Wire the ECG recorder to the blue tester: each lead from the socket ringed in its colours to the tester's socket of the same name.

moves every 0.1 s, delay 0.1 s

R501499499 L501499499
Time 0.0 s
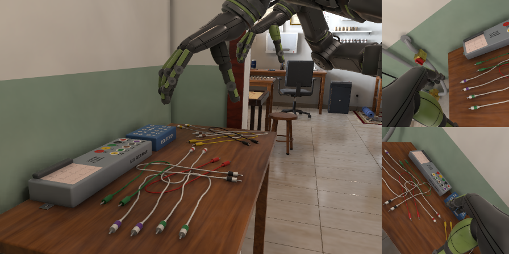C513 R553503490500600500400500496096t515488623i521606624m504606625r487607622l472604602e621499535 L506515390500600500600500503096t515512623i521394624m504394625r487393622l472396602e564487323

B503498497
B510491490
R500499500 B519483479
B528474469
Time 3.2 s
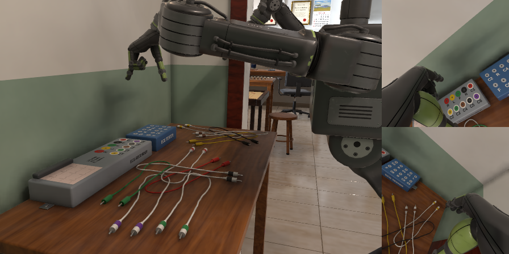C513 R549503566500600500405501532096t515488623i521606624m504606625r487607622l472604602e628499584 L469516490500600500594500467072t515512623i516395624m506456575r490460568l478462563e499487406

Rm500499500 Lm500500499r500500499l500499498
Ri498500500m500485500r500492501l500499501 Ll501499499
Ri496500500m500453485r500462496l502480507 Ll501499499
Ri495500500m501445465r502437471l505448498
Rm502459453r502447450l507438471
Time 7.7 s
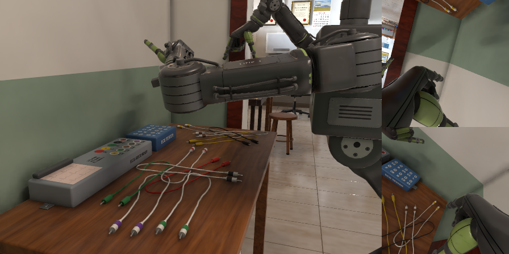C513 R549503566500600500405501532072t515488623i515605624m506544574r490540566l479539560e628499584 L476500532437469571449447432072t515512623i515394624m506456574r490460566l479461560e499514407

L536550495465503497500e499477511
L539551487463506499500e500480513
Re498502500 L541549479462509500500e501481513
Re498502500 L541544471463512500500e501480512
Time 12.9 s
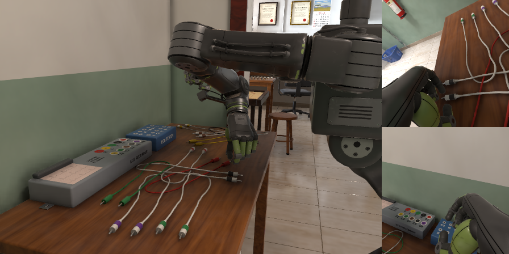C513 R505528517455576453411462524011t517528606i517565608m506543574r490540566l479539559e605516584 L531572460491600499487500599012t517473606i518434608m506457575r490460566l479461559e502495428

Lr500500501l500500501
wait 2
L502502497
L503505494
L505509491
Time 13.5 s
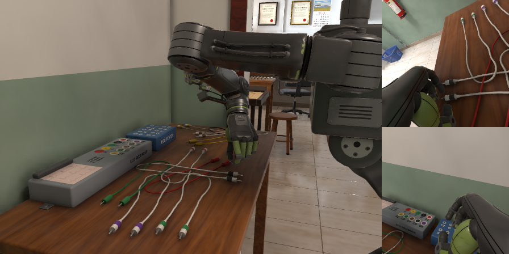C513 R505527517455576453411462524013t517527607i517567608m506543575r490540566l479539560e605516584 L531572460491600499487500599013t517473606i518433608m506457575r490460566l479461560e502496427

L506511490500499500500
L505512491
L503512494
L502510497
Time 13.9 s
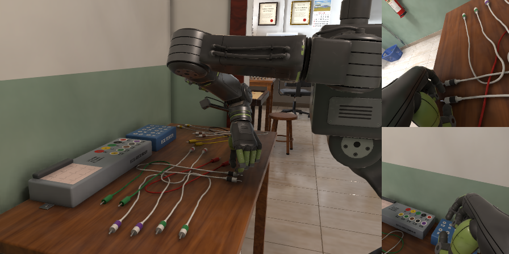C513 R505527517455576453411462524013t517527607i517567608m506543575r490540566l479539560e605516584 L533578456491600499486500599013t517473606i518433608m506457575r490460566l479461560e502499426

L501506499
L500502499
hold
hold
L501500499
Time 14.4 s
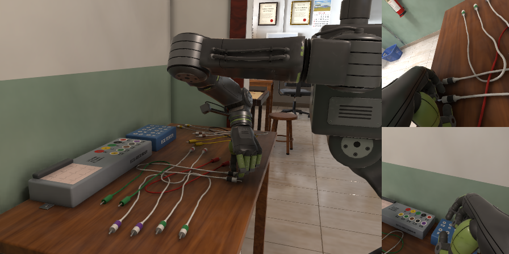C513 R505527517455576453411462524013t517527607i517567608m506543575r490540566l479539560e605516584 L533580456491600499486500599013t517473606i518433608m506457575r490460566l479461560e502501427

hold
L500501499
hold
L501501499
hold
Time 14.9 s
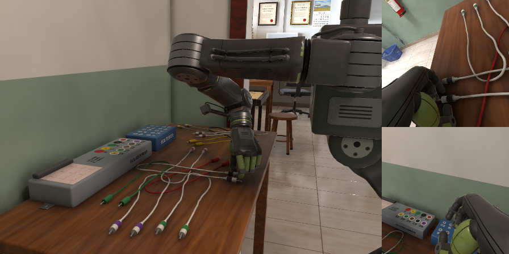C513 R505527517455576453411462524013t517527607i517567608m506543575r490540566l479539560e605516584 L533581456491600498486500599013t517473606i518433608m506457575r490460566l479461560e502501427

L501501499
hold
L500501499
hold
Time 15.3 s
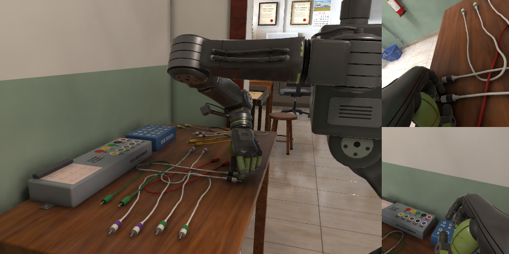C513 R505527517455576453411462524013t517527607i517567608m506543575r490540566l479539560e605516584 L534581456491600498486500599013t517473606i518433607m506457575r490460566l479461560e502502427

L500501499
Lt500500501
Lt500496501i500504501
hold
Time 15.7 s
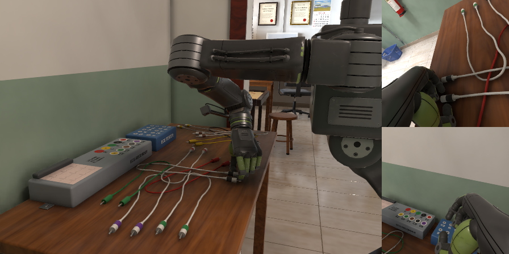C513 R505527517455576453411462524013t517527607i517567608m506543575r490540566l479539560e605516584 L533581456491600499486500599013t517472606i518433607m506457575r490460566l479461560e502502427

Li500505500
Lt501497500i501505500
L501500499i501505500
Lt500502500i500505500
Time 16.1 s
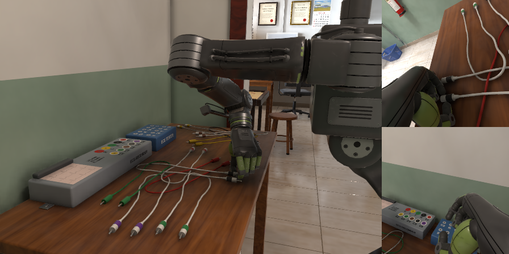C513 R505527517455576453411462524013t517527607i517567608m506543575r490540566l479539560e604516584 L533581456491600499486500599006t517469606i518438608m506457575r490460566l479461560e502502427

Lt500504500i500505500
L500501499t500500499i500501499m500500499r500500499l500500499
Lt501494498i501504498m500500497r500500498l500500498
L500500499t501490497i501506497r500500497l501500497
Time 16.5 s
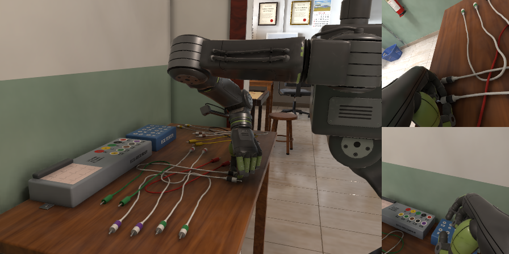C513 R505527517455576453411462524013t517527607i517567608m506543575r490540566l479539560e604516584 L533581456491600498486500599006t517471606i519443607m506457574r490460566l478461560e502502427

Lt501491497i501507496m500500497r500500497
L501500499t500491497i501508496m500500497r500500497l501499497
Lm500500497r500500497
L501500499m500500497r500500497l500500498
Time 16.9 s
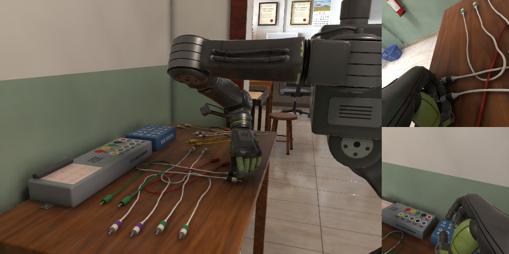C513 R505527517455576453411462524013t517527607i517567608m506543575r490540566l479539560e605516584 L533582456491600499486500599001t518466605i519444606m506456571r490460563l479460557e502502427

Lm500500497r500500497l500500498
Lm500500497l500500498
Lm500500497r500499497l500499498
hold
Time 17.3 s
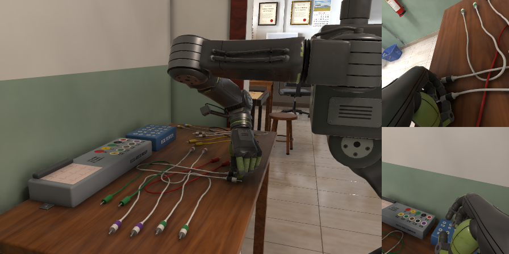C513 R505527517455576453411462524013t517527607i517567608m506543575r490540566l479539560e605516584 L533581456491600499486500599001t518466605i519443607m506456567r490460559l479460554e502502427

Lm500499497l500499498
Rt500494501i500506500 L501499499r500499499
L501496499
Rt500495500 L500491499
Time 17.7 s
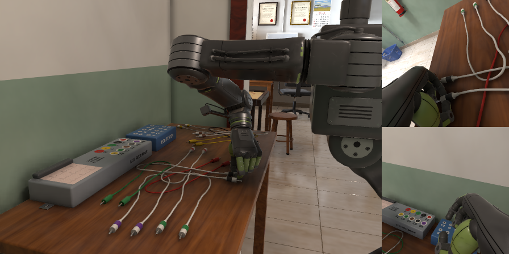C513 R505527517455576453411462524014t517526607i517568608m506543575r490540566l479539560e605516584 L533581456491600499486500599001t518466606i519443607m506456563r490459557l478459552e502502427

L500485499500499500500i502509496r499499499
Ri499500499 L499481500500495501500
L497480502500490503500
L494481504500484505500
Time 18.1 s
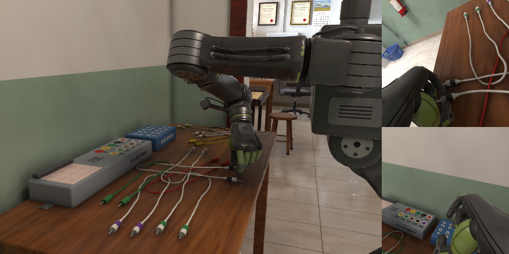C513 R505527517455576453411462524021t517521607i517572608m506544575r490540566l479539560e605516584 L533576456491600498483500599001t518466606i519444608m506455563r490458556l478459551e501499425

L492484507500477506500e500489497
L491485508500473507500
L490486509500471508500
L490487509501470508500
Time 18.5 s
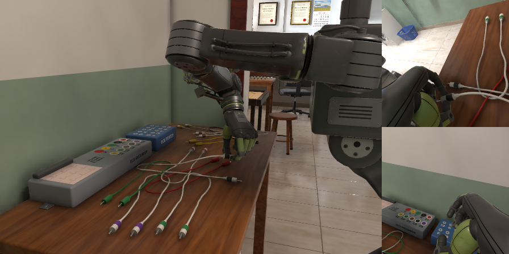C513 R505527517455576453411462524021t517521607i517572607m506544575r490540566l479539560e605516584 L530569459484598494453498588001t517466606i520444608m506455563r490458556l478459551e501494424

L490487509501470508500e500490495
L489487509500470508500
L489486509500470509500
L489487509500470508500
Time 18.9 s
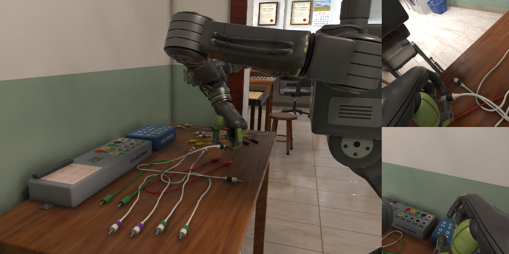C513 R505527517455576453411462524021t517521607i517572607m506544575r490540566l479539560e605516584 L525563463476596485420490559001t517466606i520444608m506455563r490458556l478459551e501491421

L489488509500470508500e501489496
L489490510498470507500e501492498
L488492510496470506500e501495501
L488495510495470504500e501498503
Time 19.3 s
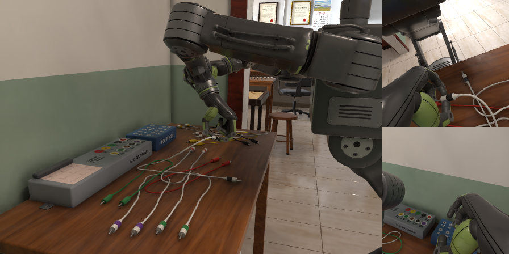C513 R505527517455576453411462524021t517521607i517572607m506544575r490540566l479539560e605516584 L520558467475593472404480519001t517466606i520444608m506455563r490458556l478459551e501487419

L488497510494470503500e501500504
L488499509493470502500e501502505
L487499509492471502500e499510503
L487499509492471503500e498513501
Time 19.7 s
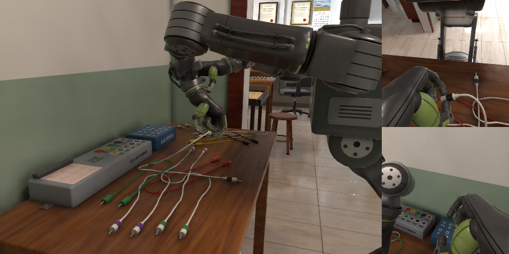C513 R505527517455576453411462524021t517521607i517572607m506544575r490540566l479539560e605516584 L515557471488588454406475477001t517466606i520444608m506455563r490458556l478459551e501487420

L487499509493470503500e498509500
L487499509493470502500e499507499
L487498508493470502500e498509498
L487499507492471502500t502493496
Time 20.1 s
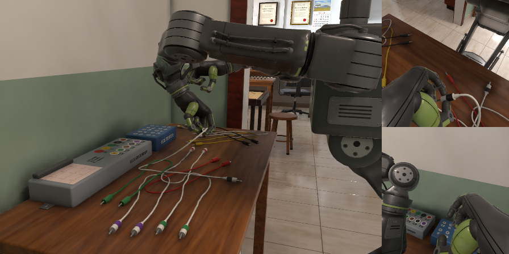C513 R505527517455576453411462524021t517521607i517572607m506544575r490540566l479539560e605516584 L510556476509582443425467442001t517466606i520444608m506455563r490458556l478459551e501491420

L486497507493472501500
L487497507494473500500
L488496506495473498500e497509495
L489496505496474496500
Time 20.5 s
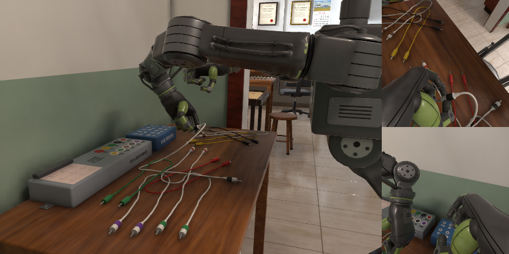C513 R505527517455576453411462524021t517521607i517572607m506544575r490540566l479539560e605516584 L505556479532576443456459420001t519466606i520444608m506455563r490458556l478459551e500493419

L489495504497476495500
L489494504497476495500e497510491
L489494504497476495500
R500499496 L489495504497476495500
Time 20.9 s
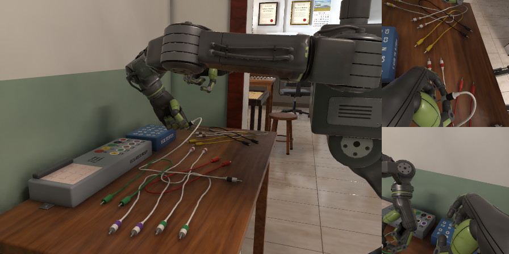C513 R505527517455576453411462524021t517521607i517572607m506544575r490540566l479539560e605516584 L500553482557570456485456411001t519465606i520444608m506455563r490458556l478459551e499497415

R498501492 L490494504497476495500
R495504485 L490494504497476494500
R491508477 L490494503497476494500
R488511469 L491495503497477495500e499495487
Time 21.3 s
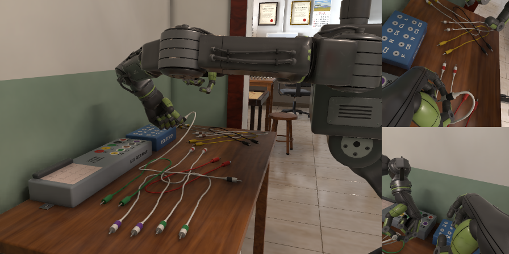C513 R504528514455576453411462523021t517521607i517572607m506544575r490540566l479539560e601518583 L496551486575562477513452413001t519465606i520444608m506455563r490458556l478459551e498499410

R486513463500501501500 L491494503497476495500
R486513463 L492494503497477495500
R487512466 L493495502498480495500
R490508474e474512484 L494496502498484496500
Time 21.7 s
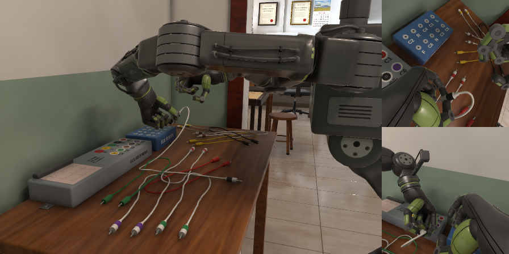C513 R498534500455576453411462524021t517521607i517572607m506544575r490540566l479539560e586528576 L492549488583555502538446425001t519465606i520444608m506455563r490458556l478459551e498497403

R494505482500500500500 L496497501499489498500e499503494
R497502490 L499497501499494499500t500493497i501509494e500505495
hold
hold
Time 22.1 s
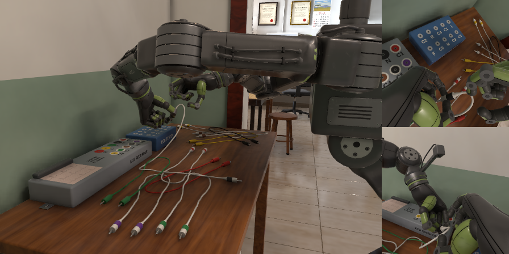C513 R494537491455576453411462524021t517521607i517572607m506544575r490540566l479539560e578532571 L490548490584552516548442434001t519465606i520444608m506455563r490458556l478459551e498497399

hold
hold
L501499499
R501499500
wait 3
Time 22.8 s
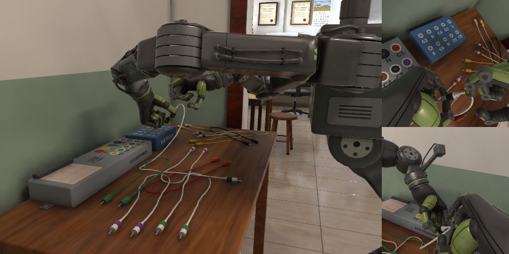C513 R494537491455576453411462524021t517521607i517572607m506544575r490540566l479539560e578532571 L490548490584552516548442434001t518465606i520444607m506455563r490458556l478459551e498497399

R497503500501499498500t500505499i500495500
R493507501501498496500
R489510501502496494500t500505500
R487512501503495494500i500497500
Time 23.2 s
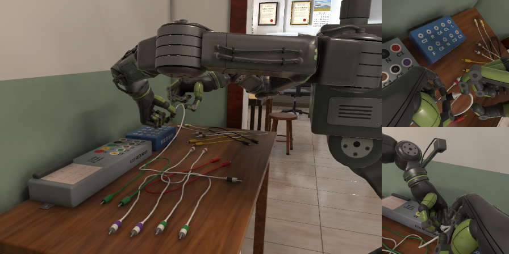C513 R492540492459578453409465522015t517525606i517568607m506544575r490540566l479539560e577531571 L490548490584552516548442434001t518465606i520444607m506455563r490458556l478459551e498497399

R489511499502497495500
R493510497501498497500t500502500
R496507496t500502499i501496499m500500499r500500499l500500499
R498504496t500501500i500499500r500500499
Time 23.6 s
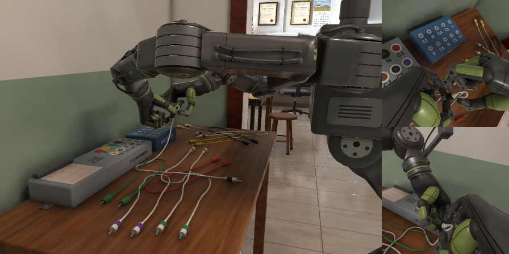C513 R488545491466582454406470516012t517528607i517566608m506543575r490540566l479539560e574530569 L490548490584552516548442434001t519465606i520444607m506455563r490458556l478459551e498497399

R500501497t501503498i501495498m500500499
Rt500500501i499501500m500500501r500500501l501500500
Rm500500501r500500501
hold
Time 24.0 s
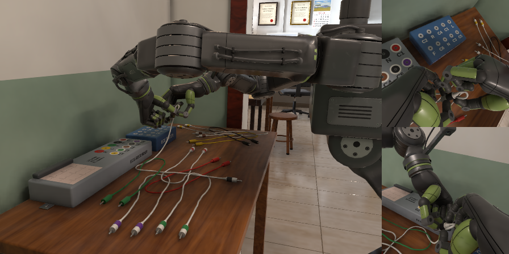C513 R488546491466582454406470516009t517529606i518564607m506543574r490540566l479539559e573531569 L490548490584552516548442434001t518465606i520444607m506455563r490458556l478459551e498497399

Ri500501501
Rt500505500i500496501
hold
Rt500505499i500495500
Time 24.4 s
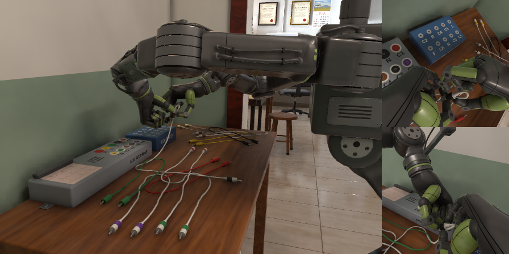C513 R488545491466582454406470516008t517530607i518563608m506543575r490540566l479539559e573531569 L490548490584552516548442434001t518465606i520444607m506455563r490458556l478459551e498497399

Ri501494500
Rt501501500
Rt501496500i501494500
Rt501501499i501496498
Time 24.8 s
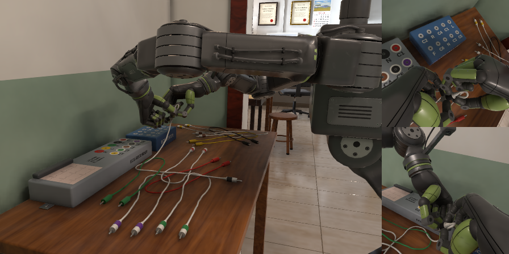C513 R488546491466582454406470516003t517533607i519558609m506543574r490540566l479539559e573531569 L490548490584552516548442434001t518465606i520444607m506455563r490458556l478459551e498497399

Rt501511494i502490493m500500497r500500497l500500498
Rt502520490i503485489
Rt502521489i503483488m500500497r500500497l500500497
Ri504482488m500500497r500500497
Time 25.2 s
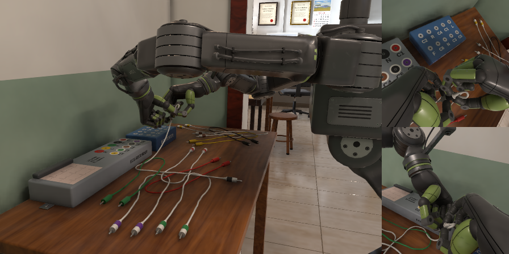C513 R488546491466582454406470516001t518534606i519556608m506543572r490540564l479539558e573531569 L490548490584552516548442434001t518466606i520444607m506455563r490458556l478459551e498497399

Rt502520488m500500497r500500497l501501498
Ri504481487m500500497r500500497l501501498
Rt503520488m500500497r500500497l500501498
R500500499
Rm500500497r500501497l500500498
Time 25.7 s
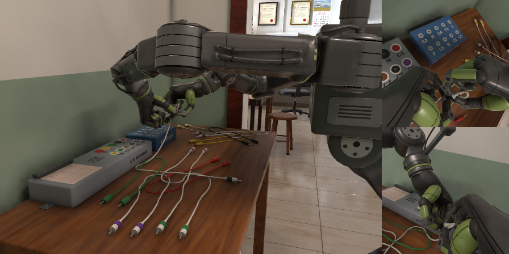C513 R488545491466582454406470516001t518534606i519556608m506544567r490540560l479541554e573531569 L490548490584552516548442434001t518466606i520444607m506455563r490458556l478459551e498497399

hold
R501500499i505480486m500500497l500501498
hold
Rt503521487m500501498r499501499
hold
Lt501495498i501507495
